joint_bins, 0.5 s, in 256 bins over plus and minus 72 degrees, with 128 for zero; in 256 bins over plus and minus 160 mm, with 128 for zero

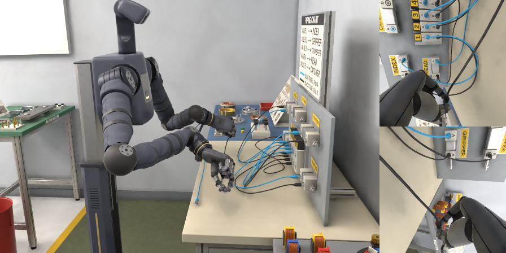R joints 20 57 -51 129 -12 -99 34, 443 -370 106, 8 -76 -64, 100 5 7, 0, tips 12 37 124, 16 59 126, 7 45 65, -10 42 58, -21 41 53. L joints 12 29 -45 129 -30 -95 7, 458 222 107, 30 71 -64, -94 33 -7, 0, tips 13 -36 124, 16 -59 126, 7 -44 66, -10 -42 58, -21 -41 53. Torso joints 770. Base. Camera 473 -1475 604, -12 96 -26, 99 11 -3

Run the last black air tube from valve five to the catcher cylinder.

150 115 123 134 139 130 101 0 128 128 128 128 129 129 128 127 129 128 127 129 128 128 128 144 116 120 141 137 114 106 1 128 128 128 128 128 128 128 128 128 128 128 128 128 128 128 128 128 128 128
